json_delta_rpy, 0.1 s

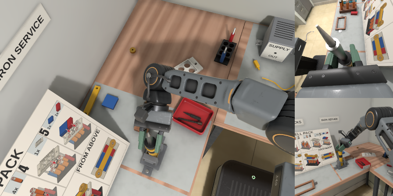R 575 12 175, -11 88 -47, 99 12 -1, 34. Camera 480 141 828, 21 -36 -91, -94 -34 -8

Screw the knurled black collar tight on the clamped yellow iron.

{"arm": {"position": {"x": 1.7, "y": 0.0, "z": 0.0}, "rotation": {"roll": 0.0, "pitch": 0.0, "yaw": -9.4}, "grip": 0.30}}
